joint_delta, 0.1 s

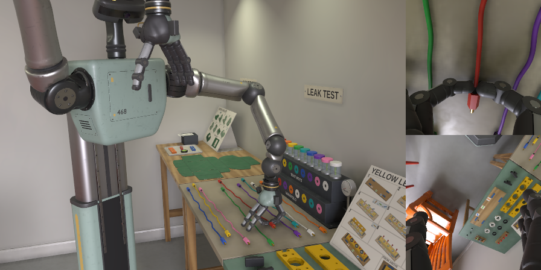R joints 160 21 -130 100 -77 60 62, 457 -164 586, 0 0 -100, 0 100 0, 126, tips 0 -75 145, 23 74 147, 0 74 147, -23 74 147. L joints 70 65 -112 99 -51 -11 0, 401 391 -1, -2 -5 -100, 50 86 -5, 2, tips 0 13 126, 23 -97 134, 0 -6 128, -23 -97 134. Torso joints 841. Base. Camera 1112 -753 628, -66 73 -20, 75 66 -4

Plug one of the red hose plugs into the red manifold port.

R501501500501500500500500 L515515508524477499508498t500489496i500506505m500517490r500506505 B500500500
